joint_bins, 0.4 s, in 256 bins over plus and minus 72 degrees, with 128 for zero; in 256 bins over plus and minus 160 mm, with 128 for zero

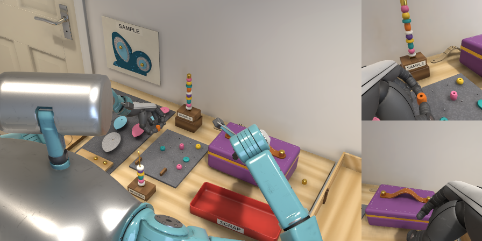R joints 65 58 -33 131 57 -87 85, 513 -216 221, 17 47 -87, 94 -34 0, 13, tips 15 27 124, 16 67 126, 6 44 74. L joints 55 30 -35 87 57 -60 37, 636 132 62, -3 -57 -82, -100 6 0, 3, tips 18 -33 106, 19 -59 107, 7 -44 67. Torso joints 227. Base. Camera -341 -551 1026, 68 41 -61, 52 -85 0

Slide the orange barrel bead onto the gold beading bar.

128 128 128 128 128 128 128 35 128 128 128 128 128 128 128 128 128 124 140 129 162 136 116 139 1 128 128 128 128 128 128 128 128 128 128 128 128 128
